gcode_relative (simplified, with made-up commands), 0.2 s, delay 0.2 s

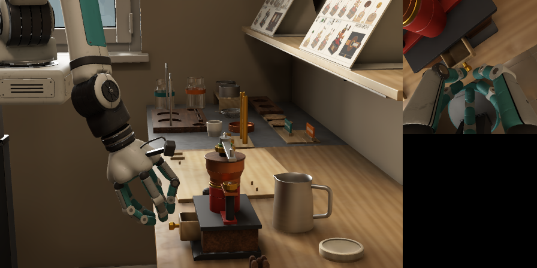R 389 -373 63, 43 4 -90, -90 -9 -43, 26, tips 0 -21 146, 20 -6 146, 12 16 146, -12 17 146, -19 -6 146. Base. Camera 472 -1559 488, 0 97 -22, 100 0 -1

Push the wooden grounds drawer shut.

G91 G1 X-2.8 Y-0.1 Z-16.2 A0.3 B0.3 C0.0 S8.0
M100 (thumb) 0.0 6.6 -2.2
M100 (index) -8.4 3.0 -4.1
M100 (middle) -5.6 -8.0 -4.3
M100 (ring) 5.8 -8.0 -4.3
M100 (little) 8.2 2.4 -4.1
